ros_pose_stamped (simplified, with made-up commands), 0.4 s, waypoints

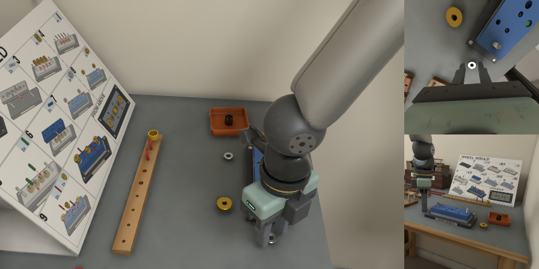R 465 -44 24, 0 0 -100, -77 -64 0, 30. Base. Camera 546 321 532, 7 -76 -64, -100 -9 0
pose: {position: {x: 0.4653, y: -0.0438, z: 0.0243}, orientation: {x: -0.905, y: 0.426, z: 0.000, w: 0.001}}
gripper: {position: 0.0300}
base: {forward: 0.0000, left: 0.0000, turn_left: 0.000}

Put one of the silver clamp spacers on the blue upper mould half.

pose: {position: {x: 0.4654, y: -0.0439, z: 0.0134}, orientation: {x: -0.905, y: 0.426, z: 0.000, w: 0.001}}
base: {forward: 0.0000, left: -0.0001, turn_left: 0.000}
